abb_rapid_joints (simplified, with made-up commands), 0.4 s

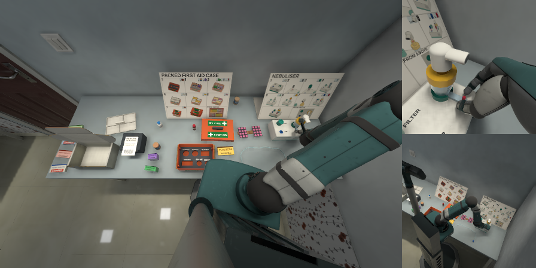R joints 36 40 129 -35 43, 491 -273 97, 46 17 -87, 35 -94 0, 6, tips 15 32 124, 16 62 125, 6 43 73. Torso joints 694. Base. Camera -4 190 822, 39 12 -92, 29 -96 0
MoveAbsJ [36.2,40.3,128.9,-35.0,43.2], v10, fine, tool0;
g_MoveTo 6.1;
Set_thumb [15.3,31.8,124.0];
Set_index [15.5,62.5,125.0];
Set_middle [6.3,43.5,72.8];
Set_torso [694.3];
Set_base [0.0,0.0,0.0];

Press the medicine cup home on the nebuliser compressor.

MoveAbsJ [36.1,40.5,128.7,-35.1,43.3], v10, fine, tool0;
g_MoveTo 0.0;
Set_thumb [14.9,36.9,124.6];
Set_index [16.0,58.1,125.7];
Set_middle [6.3,43.6,73.5];
